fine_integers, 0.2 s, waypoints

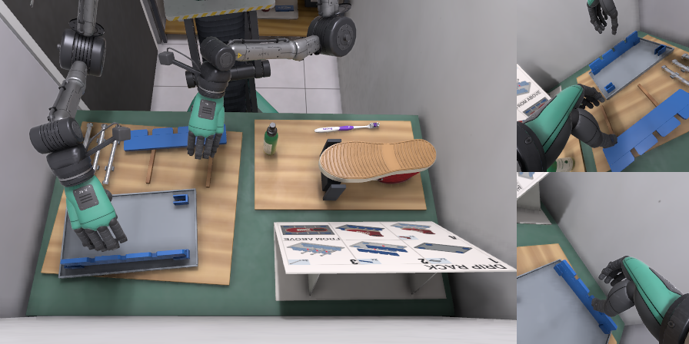R 576 -302 179, 19 -3 -98, 95 26 18, 40, tips 15 19 124, 21 74 126, 4 74 125, -12 75 122, -28 77 109. L 370 -114 131, -8 -18 -98, -96 28 3, 71, tips 15 -4 124, 21 -90 126, 4 -90 126, -13 -91 122, -28 -93 108. Base. Camera 782 -60 911, -35 9 -93, 19 98 3
57599,-30205,17904,18114,23491,1334,4020,1512,1928,12443,2141,7447,12582,415,7450,12538,-1219,7457,12182,-2758,7672,10945,37018,-11431,13088,17773,-23662,1453,7128,1489,-383,12449,2108,-9027,12562,365,-8993,12552,-1276,-9105,12166,-2807,-9252,10807,0,0,0

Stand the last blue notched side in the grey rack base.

54711,-27600,20785,16749,24340,2472,4012,1501,1962,12438,2139,7442,12584,418,7467,12543,-1216,7474,12186,-2780,7638,10923,34356,-12495,10033,18977,-23680,670,7133,1496,-350,12447,2111,-9007,12563,361,-9031,12550,-1279,-9085,12166,-2806,-9266,10830,2,-13,0
